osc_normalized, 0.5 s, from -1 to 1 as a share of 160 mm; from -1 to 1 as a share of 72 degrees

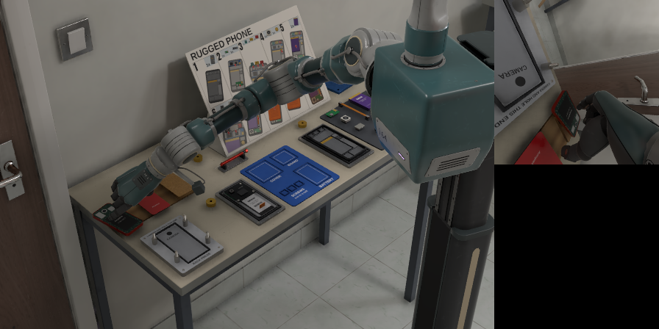R 589 -378 43, 30 -51 -80, 85 52 -1, 52, tips 15 1 124, 15 92 126, 7 44 74, -10 41 66, -21 39 59. Base. Camera 743 1048 1205, -25 -76 -60, -94 33 -2

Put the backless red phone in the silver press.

[0.001, -0.001, -0.014, 0.000, 0.000, 0.000, -0.01, 0.005, 0.011, 0.004, 0.001, -0.007, 0.000, 0.000, 0.000, 0.000, 0.000, 0.000, 0.000, 0.000, 0.000, 0.000, -0.001, 0.000, -0.001]
